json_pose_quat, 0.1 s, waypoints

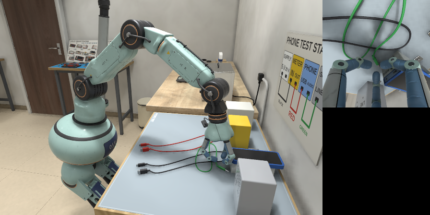R 569 -223 31, 15 -10 -98, 99 8 14, 22, tips 0 -19 133, 16 9 133, -17 10 133. Base. Camera 510 -870 489, -21 90 -38, 97 22 -2
{"arm": {"position": [0.569, -0.223, 0.031], "rotation": [0.090, 0.680, 0.728, 0.015], "gripper": 0.022, "thumb": [0.000, -0.019, 0.133], "index": [0.016, 0.009, 0.133], "middle": [-0.017, 0.010, 0.133]}, "base": [0.000, 0.000, 0.000]}

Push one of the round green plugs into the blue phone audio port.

{"arm": {"position": [0.567, -0.226, 0.022], "rotation": [0.092, 0.675, 0.732, 0.017], "middle": [-0.016, 0.010, 0.132]}}
